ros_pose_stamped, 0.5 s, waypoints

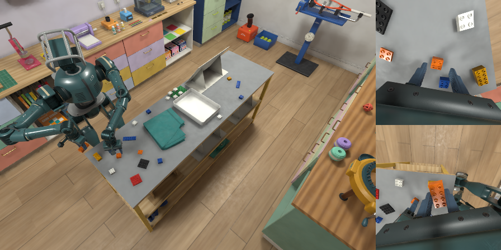R 389 -256 972, 0 1 -100, -95 -31 -1, 30. L 504 -117 858, 0 0 -100, -62 -78 0, 54. Base. Camera 1340 -320 2114, -40 45 -80, 74 68 1
right_pose: {position: {x: 0.3887, y: -0.2560, z: 0.9720}, orientation: {x: -0.810, y: 0.587, z: 0.001, w: 0.004}}
right_gripper: {position: 0.0304}
left_pose: {position: {x: 0.5041, y: -0.1171, z: 0.8578}, orientation: {x: 0.944, y: -0.329, z: -0.001, w: 0.002}}
left_gripper: {position: 0.0544}
base: {forward: 0.0000, left: 0.0000, turn_left: 0.000}

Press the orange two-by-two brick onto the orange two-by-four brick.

right_pose: {position: {x: 0.3888, y: -0.2561, z: 0.9720}, orientation: {x: -0.810, y: 0.587, z: 0.001, w: 0.004}}
right_gripper: {position: 0.0225}
left_pose: {position: {x: 0.5068, y: -0.1134, z: 0.8315}, orientation: {x: 0.945, y: -0.328, z: 0.000, w: 0.003}}
base: {forward: 0.0000, left: 0.0003, turn_left: 0.000}
